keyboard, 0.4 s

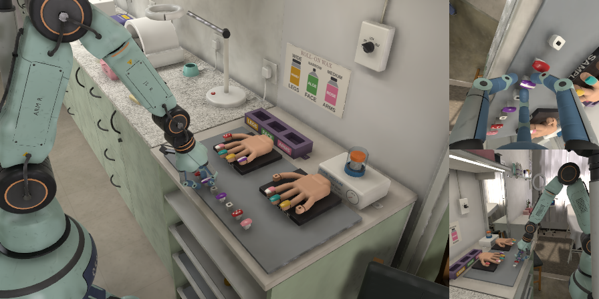R -66 704 843, 27 95 18, 79 -33 51, 26, tips 0 -21 147, 18 11 147, -18 10 147. Base. Camera 1619, 0 58 82, 100 1 0

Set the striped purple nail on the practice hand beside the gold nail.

> x22 index -12 -4 -4 middle 10 -4 -4
